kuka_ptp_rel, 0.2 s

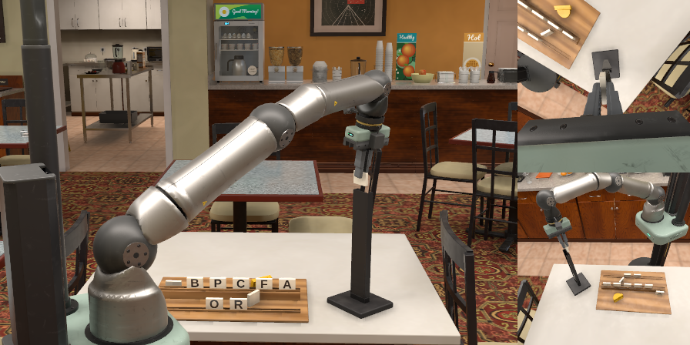R joints -4 55 28 34 -13 92 -78, 705 182 362, -2 17 -98, 99 13 0, 8. Torso joints 578. Base. Camera -280 -1152 729, 45 87 -22, 89 -46 -1

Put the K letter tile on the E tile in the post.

PTP_REL {A1 -1.04, A2 2.69, A3 -0.15, A4 -5.51, A5 -0.41, A6 2.93, A7 -2.04}
GRIP(0.0)
